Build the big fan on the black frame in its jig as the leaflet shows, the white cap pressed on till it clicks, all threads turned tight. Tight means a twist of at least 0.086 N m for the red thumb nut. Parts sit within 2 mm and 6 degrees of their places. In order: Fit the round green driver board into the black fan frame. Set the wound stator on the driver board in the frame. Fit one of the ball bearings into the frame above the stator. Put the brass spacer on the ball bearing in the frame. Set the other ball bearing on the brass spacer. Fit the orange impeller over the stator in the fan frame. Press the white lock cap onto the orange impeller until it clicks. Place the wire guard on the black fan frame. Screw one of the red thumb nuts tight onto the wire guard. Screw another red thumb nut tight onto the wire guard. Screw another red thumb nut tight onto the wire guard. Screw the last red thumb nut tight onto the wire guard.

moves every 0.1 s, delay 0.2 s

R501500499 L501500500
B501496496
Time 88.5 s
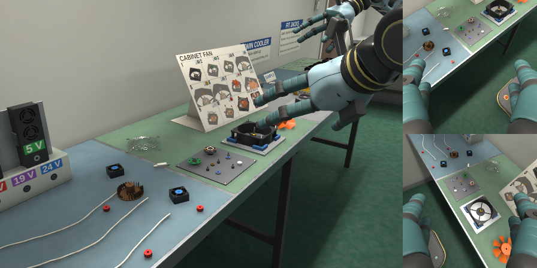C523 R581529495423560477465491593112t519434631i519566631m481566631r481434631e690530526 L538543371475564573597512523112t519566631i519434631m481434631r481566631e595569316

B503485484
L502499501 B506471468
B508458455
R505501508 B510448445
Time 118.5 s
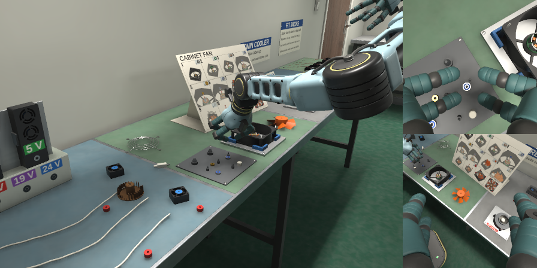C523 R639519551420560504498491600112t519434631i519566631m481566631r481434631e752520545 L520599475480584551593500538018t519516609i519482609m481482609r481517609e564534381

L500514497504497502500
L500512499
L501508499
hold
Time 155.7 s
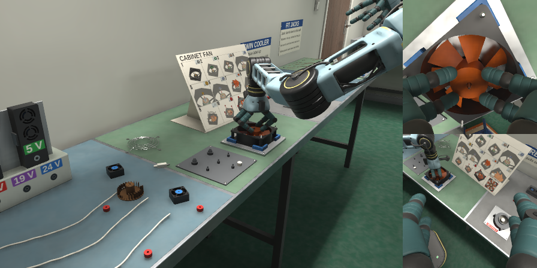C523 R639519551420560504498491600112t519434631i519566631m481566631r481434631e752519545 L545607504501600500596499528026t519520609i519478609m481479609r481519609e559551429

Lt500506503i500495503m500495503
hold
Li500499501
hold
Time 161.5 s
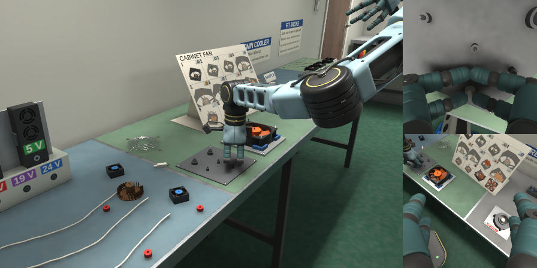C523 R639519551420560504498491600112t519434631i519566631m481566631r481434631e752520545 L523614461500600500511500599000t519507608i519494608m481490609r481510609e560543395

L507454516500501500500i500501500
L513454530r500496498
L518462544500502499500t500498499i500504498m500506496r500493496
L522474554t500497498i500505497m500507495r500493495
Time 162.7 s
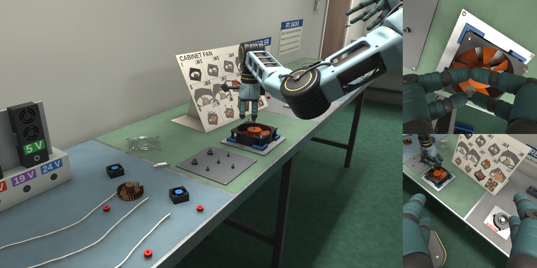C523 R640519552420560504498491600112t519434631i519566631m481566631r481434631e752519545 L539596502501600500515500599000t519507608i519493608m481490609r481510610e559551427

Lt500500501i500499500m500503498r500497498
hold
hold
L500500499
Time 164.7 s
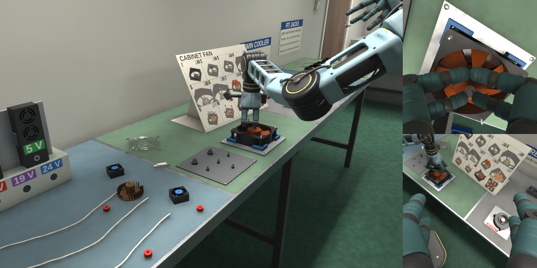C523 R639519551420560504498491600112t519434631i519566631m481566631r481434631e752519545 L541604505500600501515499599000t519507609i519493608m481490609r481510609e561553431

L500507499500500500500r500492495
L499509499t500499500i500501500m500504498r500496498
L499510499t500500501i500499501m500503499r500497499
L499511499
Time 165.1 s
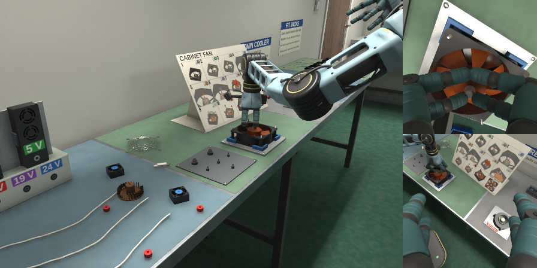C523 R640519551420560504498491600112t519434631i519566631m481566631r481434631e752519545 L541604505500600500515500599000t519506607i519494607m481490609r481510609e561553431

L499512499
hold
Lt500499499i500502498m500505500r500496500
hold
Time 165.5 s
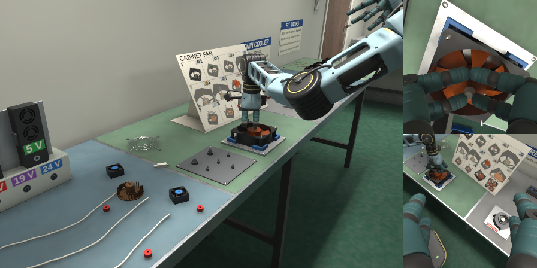C523 R640519551420560504498491600112t519434631i519566631m481566631r481434631e752519545 L541605505501600500515499599000t519507608i519493608m481490606r481510606e562553432

Li500501499m500504501r500496501
Lt500500499m500503502r500497502
Lt500501500
L499512499t500500501
L499513499t500499500m500504502
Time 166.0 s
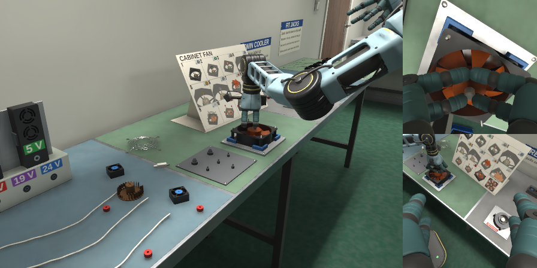C523 R640519551420560504498491600112t519434631i519566631m481566631r481434631e752520545 L541605505501600500515499599000t519507608i519493608m481490606r481510606e562553432

L499515499t500498499i500502499m500505501r500496501
L500515499
L499517499t500500499i500501500m500503502r500497502
L499517499t500501500
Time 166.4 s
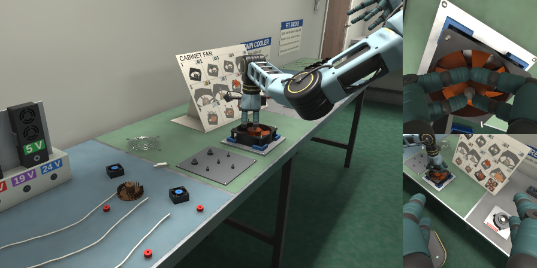C523 R640519551420560504498491600112t519434631i519566631m481566631r481434631e752519545 L541605505501600501515499599000t519507608i519493608m481489605r481510606e562553432

Lt500500501
Lt500499500i500501499m500504503
Lt500498499i500502499m500505503r500496503
Lr500496502
Lt500500499i500500499m500504504r500497504
L499514498
L499509498
L499503498t500499500i500501500m500504503r500497503
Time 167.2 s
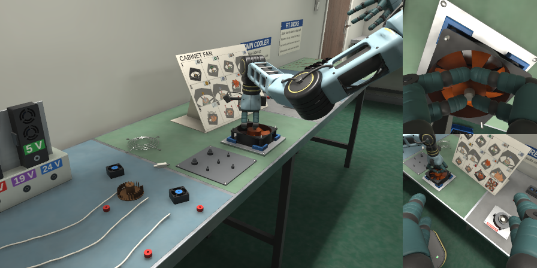C523 R641519551420560504498491600112t519434631i519566631m481566631r481434631e752520545 L541606505502600501516499599000t519507608i519493608m481489604r481510604e562553432

L499499499i500502499m500505502r500496502
L499496499t500498499m500505501
Lt500499500i500501500m500504501
Lr500497500
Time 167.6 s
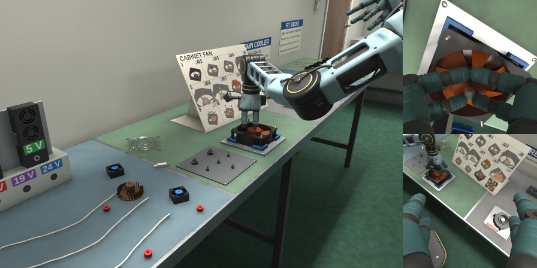C523 R640519551420560504498491600112t519434631i519566631m481566631r481434631e752520545 L541605505502600500515500599000t519507608i519493608m481489606r481510606e561553432

hold
hold
L500500499t500500499
Li500500499m500503499
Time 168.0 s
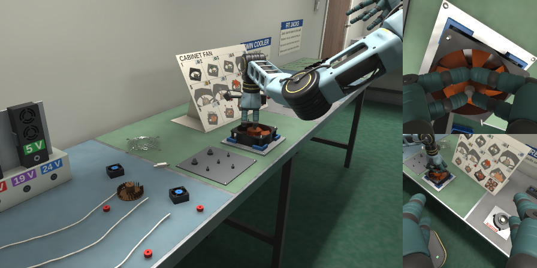C523 R640519551420560504498491600112t519434631i519566631m481566631r481434631e752519545 L541604505501600500515500599000t519507608i519493608m481490609r481510609e561553431

Lt500503500i500497500m500500499r500500499
Lt500507501i500493501m500496500r500504500
Lt500508501i500492501m500494500r500506500
hold
Lt500503500
Li500498500
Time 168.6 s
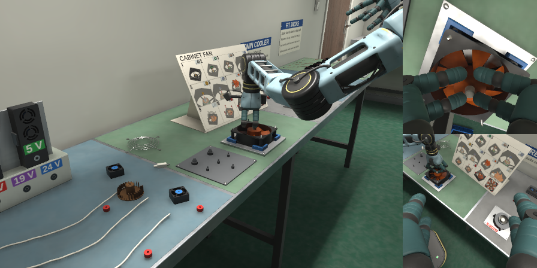C523 R640519551420560504498491600112t519434631i519566631m481566631r481434631e752519545 L541604505500600500515500599009t519513609i519488609m481487609r481513609e561553431

hold
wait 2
L500490498t500507500i500493500m500493500r500507500
L498481496501501500500
L490472487503502502500
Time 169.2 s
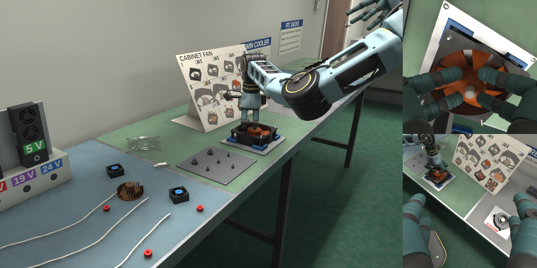C523 R639519551420560504498491600112t519434631i519566631m481566631r481434631e752519545 L541604505500600500515500599016t519516609i519484609m481484609r481516609e561553431

L481471477505503504500e491492473
L471476465507503506500
L464483457509504507500
L460490453510505507500
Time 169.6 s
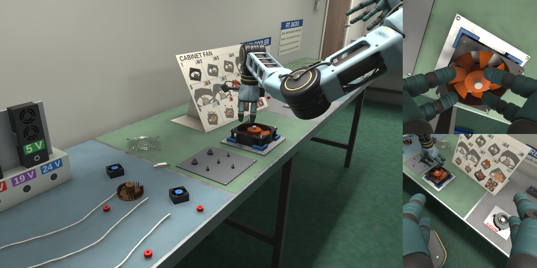C523 R640519552420560504498491600112t519434631i519566631m481566631r481434631e752519545 L536596500497600504518496598029t519523609i519477609m481477609r481523609e559551426

L459494452510505508500
L462496454509505507500
L466496459508504506500e503475457
L472496467505503504500
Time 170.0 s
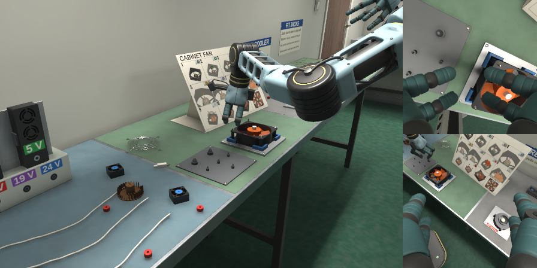C523 R639519551420560504498491600112t519434631i519566631m481566631r481434631e752520545 L522592485489598517524486596030t519523609i519477609m481477609r481523609e556544407

L479497475503501503500
L487498485
hold
hold
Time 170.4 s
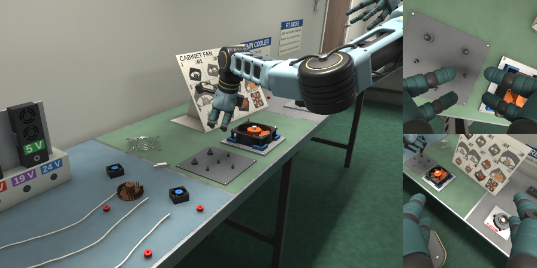C523 R639519551420560504498491600112t519434631i519566631m481566631r481434631e752519545 L512591474485596523528481594030t519523609i519477609m481477609r481523609e557536395

hold
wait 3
L502500498
hold
hold
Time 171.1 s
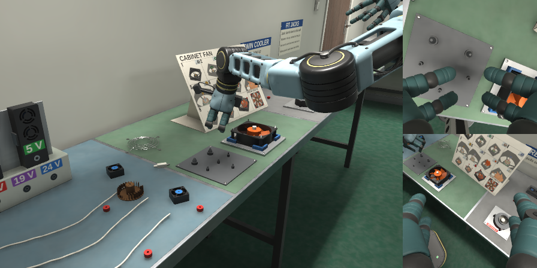C523 R639519551420560504498491600112t519434631i519566631m481566631r481434631e752519545 L511591473485596523527482594030t519523609i519477609m481477609r481523609e557535394

hold
hold
B501503498
B504511493
B509522485
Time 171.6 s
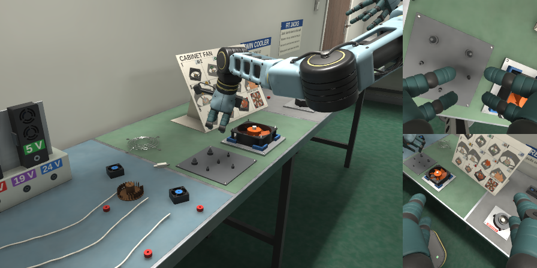C523 R639519551420560504498491600112t519434631i519566631m481566631r481434631e752519545 L512591473485596523527482594030t519523609i519477609m481477609r481523609e557535393

B514534476
B518543470
B521551465
B523556461
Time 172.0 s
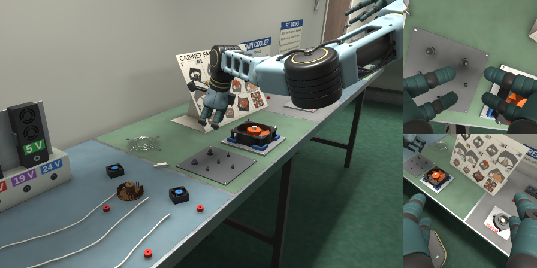C523 R637519551420559507502491600112t519434631i519566631m481566631r481434631e747520540 L505590478485596524531482593030t519523609i519477609m481477609r481523609e546535396

B524558459
B524557460
B523555461
B521551464
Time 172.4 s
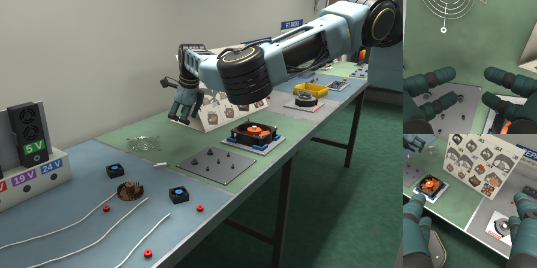C523 R622519549422560516514491599112t519434631i519566631m481566631r481434631e733520525 L484591491489596525542481589030t519523609i519477609m481477609r481523609e517535406

B518544469
B514535476
B510524484
B505512492
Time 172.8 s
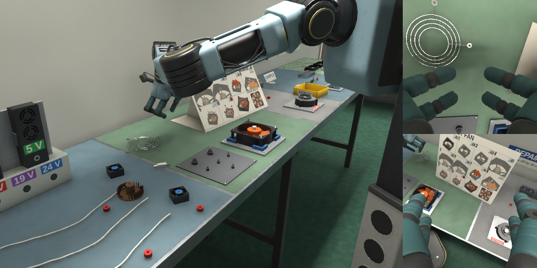C523 R610519549424560525524491597112t519434631i519566631m481566631r481434631e718519513 L467592506492596526551481584030t519523609i519477609m481477609r481523609e490535418

hold
hold
hold
hold
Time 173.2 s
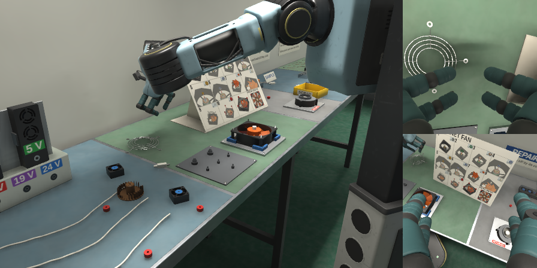C523 R607519549425560527527491596112t519434631i519566631m481566631r481434631e714519509 L462591511493596526554482582030t519523609i519477609m481477609r481523609e482535422

hold
hold
hold
hold
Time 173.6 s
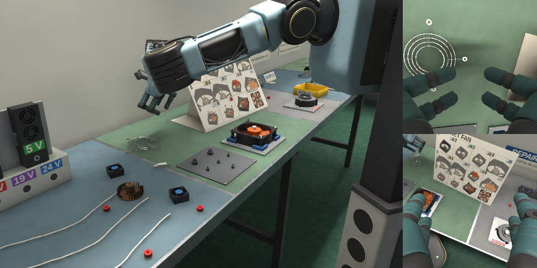C523 R608519549425560527527491596112t519434631i519566631m481566631r481434631e714519510 L463591511492596526554482582030t519523609i519477609m481477609r481523609e483535422

hold
hold
hold
L496506495498500499500t500505503i500495503m500495503r500505503
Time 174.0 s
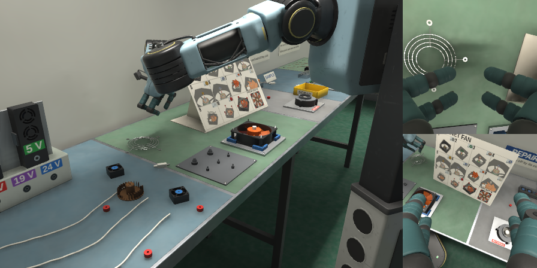C523 R608519549425560527527491596112t519434631i519566631m481566631r481434631e714519510 L463591511492596527554482582030t519523609i519477609m481477609r481523609e483535422

L492512490495501499500
L486520484490502498500
L481526480486502497500
L479530478484502495500i500499501
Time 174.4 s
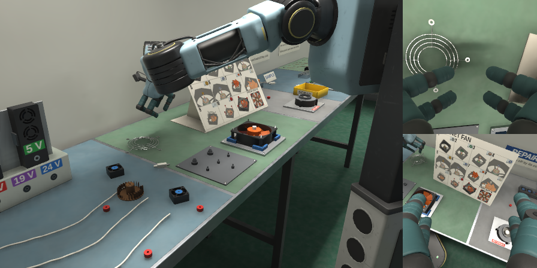C523 R607519549425560527527491596112t519434631i519566631m481566631r481434631e714519510 L461593510493597524554483583036t519526611i519474611m481474611r481526611e483535422

L480530478484502495500
L484525481487502497500
L487519484492501499500
L493511490496501500500
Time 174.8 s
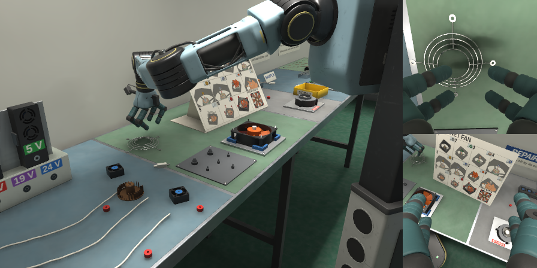C523 R607519549425560527527491596112t519434631i519566631m481566631r481434631e714519510 L455602504498600510555493583039t519528612i519472612m481473612r481528612e484540428

L497505494
hold
hold
hold
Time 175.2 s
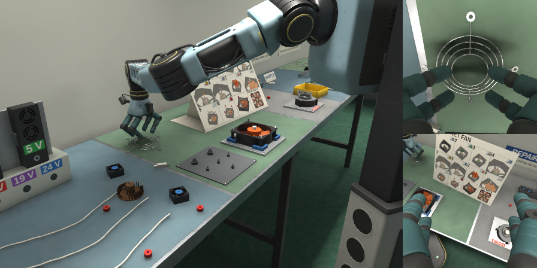C523 R607519549425560527527491596112t519434631i519566631m481566631r481434631e714519510 L451608499500600500557500582040t519528612i519472612m481472612r481528612e485541431

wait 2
L501506500
L501513500
L501517500
L502516500
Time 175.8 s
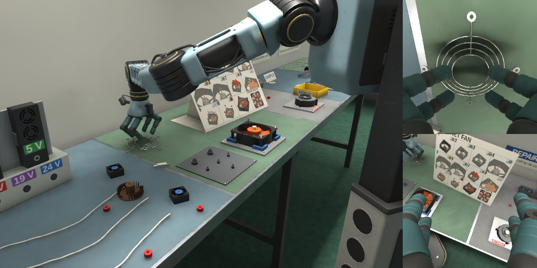C523 R607519549425560527527491596112t519434631i519566631m481566631r481434631e714519510 L451609499500600500557500582040t519528612i519472612m481472612r481528612e485541431

L501510500
hold
L501501499
Lm500499500
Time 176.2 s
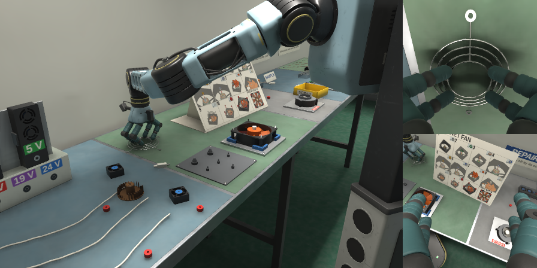C523 R607519549425560527527491596112t519434631i519566631m481566631r481434631e714519510 L451614499500600500556500583039t519528612i519472612m481472612r481528612e486544432

hold
Lt500497498i500503498m500502498r500498498
L501502499500499500500
L501503499t500497498i500503498m500503498r500497498
L500503499i500499500m500503499r500497499
L501503499500499500500t500499499i500503499m500503499r500497499
